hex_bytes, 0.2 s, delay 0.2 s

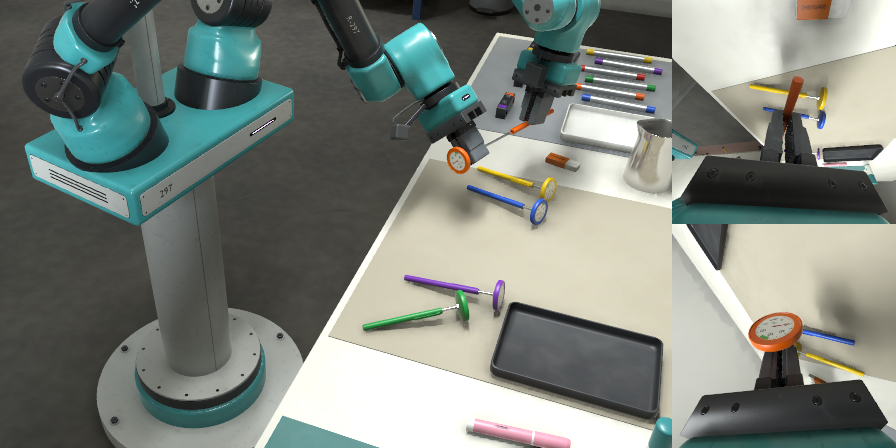R 232 640 1059, 53 70 -47, -47 71 53, 3. L 348 625 1166, -18 97 -17, 66 -1 -75, 8. Camera 750, 0 59 80, 100 -1 0

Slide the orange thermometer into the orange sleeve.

79E805804800800800FFE7FF800800800800800FFF
